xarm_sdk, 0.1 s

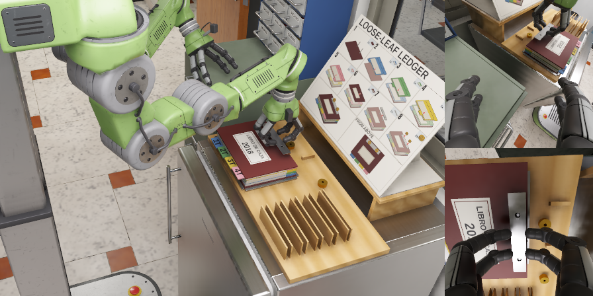R 555 16 70, 0 0 -100, 100 -1 0, 18, tips 18 -18 130, 18 17 129, -18 17 129, -18 -17 129. L 489 300 120, 35 -64 -69, -81 -58 12, 126, tips 18 74 147, 18 -74 147, -18 -74 147, -18 74 147. Base. Camera -52 -977 1015, 31 69 -65, 93 -37 5
right.set_servo_cartesian([554.7, 16.1, 69.5, -179.8, -0.2, 89.3])
right.set_gripper_position(125)
right.move_thumb(17.9, -17.7, 129.5)
right.move_index(18.4, 16.8, 129.1)
right.move_middle(-18.4, 17.1, 129.0)
right.move_ring(-18.4, -17.4, 129.3)
left.set_servo_cartesian([488.6, 300.1, 120.1, 169.8, -45.4, -47.2])
left.set_gripper_position(850)
left.move_thumb(18.4, 74.0, 146.6)
left.move_index(18.4, -74.1, 146.5)
left.move_middle(-18.4, -74.1, 146.5)
left.move_ring(-18.4, 74.1, 146.5)
base.move(0.0, 0.0, 0.0)

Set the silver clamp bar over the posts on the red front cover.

right.set_servo_cartesian([555.7, 16.2, 62.7, -179.9, -0.3, 89.3])
right.set_gripper_position(24)
right.move_thumb(18.2, -5.8, 122.3)
right.move_index(18.4, -1.6, 117.9)
right.move_middle(-18.4, -1.4, 117.9)
right.move_ring(-18.4, 1.4, 117.9)
left.set_servo_cartesian([488.6, 300.1, 120.1, 169.7, -45.4, -47.2])
base.move(-0.1, 0.0, 0.0)
